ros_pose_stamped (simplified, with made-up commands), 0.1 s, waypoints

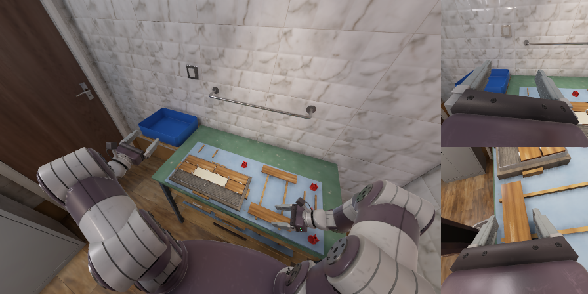R 331 -189 57, 18 76 -63, 97 -24 -1, 74. L 443 430 333, 98 -16 7, -14 -97 -21, 94. Base. Camera 22 16 757, 70 14 -70, 19 -98 0
right_pose: {position: {x: 0.3311, y: -0.1885, z: 0.0568}, orientation: {x: -0.713, y: -0.554, z: -0.337, w: 0.268}}
right_gripper: {position: 0.0741}
left_pose: {position: {x: 0.4426, y: 0.4299, z: 0.3332}, orientation: {x: -0.670, y: 0.125, z: -0.732, w: 0.019}}
left_gripper: {position: 0.0940}
base: {forward: 0.0000, left: 0.0000, turn_left: 0.000}

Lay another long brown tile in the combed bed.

right_pose: {position: {x: 0.3308, y: -0.1886, z: 0.0494}, orientation: {x: -0.713, y: -0.553, z: -0.340, w: 0.265}}
left_pose: {position: {x: 0.4428, y: 0.4302, z: 0.3330}, orientation: {x: -0.669, y: 0.125, z: -0.732, w: 0.019}}
base: {forward: 0.0000, left: 0.0003, turn_left: 0.000}
